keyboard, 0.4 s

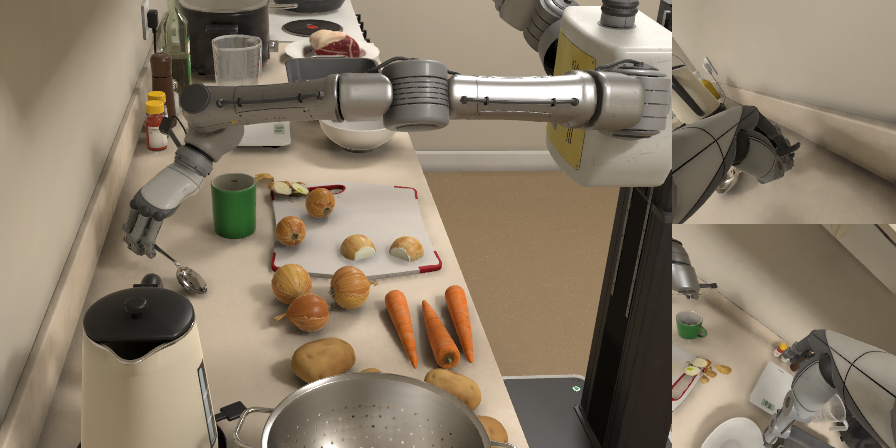R -8 392 1776, 0 100 0, -100 0 -7, 104, tips 9 -10 133, 25 112 135, 7 113 135, -11 113 131. L -303 711 1293, -32 95 3, 40 11 91, 0, tips 18 -48 132, 25 -58 134, 7 -57 134, -11 -55 130. Camera 754, 1 46 89, 100 -3 0

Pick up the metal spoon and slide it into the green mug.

L> d5 f2 w1 e1 l1 thumb -1 9 5 index 1 -3 3 middle 0 1 1
